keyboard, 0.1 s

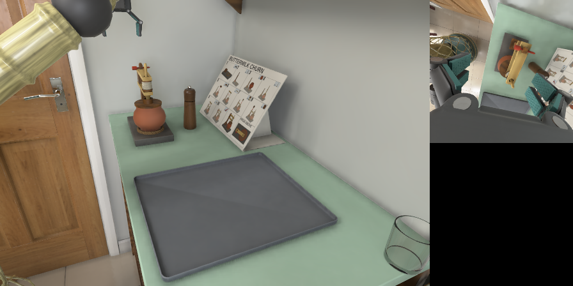R -347 127 1109, -1 100 1, 93 1 38, 112. Base. Camera 521, 1 46 89, 100 -3 0

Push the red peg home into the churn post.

esc
